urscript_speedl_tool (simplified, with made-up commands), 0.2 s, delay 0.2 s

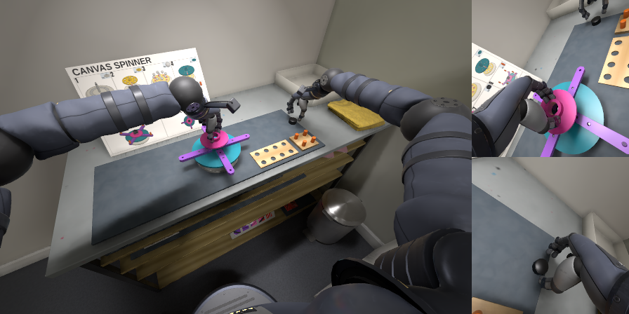R 265 454 676, 0 100 0, -39 0 92, 48, tips 15 15 124, 24 78 125, 7 78 125, -10 40 66, -22 39 60. L -74 386 457, 0 100 -1, -20 -1 -98, 33, tips 15 -22 124, 24 -70 125, 6 -70 125, -10 -42 56, -22 -41 51. Base. Camera 1356, 0 74 68, 100 0 0

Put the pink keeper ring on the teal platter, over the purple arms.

right: speedl(in_tool([0.000, 0.000, 0.000, 0.00, 0.00, 0.00]), a=5)
right: rq_move(128)
right: set_thumb([0.000, 0.000, 0.000])
right: set_index([0.000, 0.000, 0.000])
right: set_middle([0.000, 0.000, 0.000])
right: set_ring([0.000, 0.000, 0.000])
right: set_little([0.000, 0.000, 0.000])
left: speedl(in_tool([0.000, 0.000, 0.000, 0.00, 0.00, 0.00]), a=5)
left: rq_move(208)
left: set_thumb([0.000, 0.000, 0.000])
left: set_index([0.000, 0.000, 0.000])
left: set_middle([0.000, 0.000, 0.000])
left: set_ring([0.000, 0.000, 0.000])
left: set_little([0.000, 0.000, 0.000])
set_base([0.000, 0.000, 0.00])
